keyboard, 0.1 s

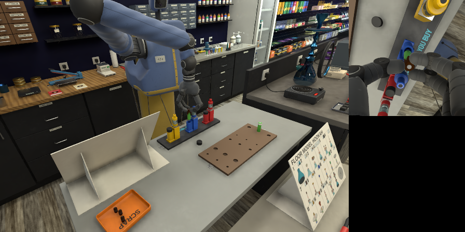R 57 489 949, 0 100 1, -85 -1 53, 6, tips 0 -15 158, 15 13 160, -15 14 160. Base. Camera 640, -3 48 88, 100 5 0

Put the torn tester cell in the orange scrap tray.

> d1 r7 s10 x6
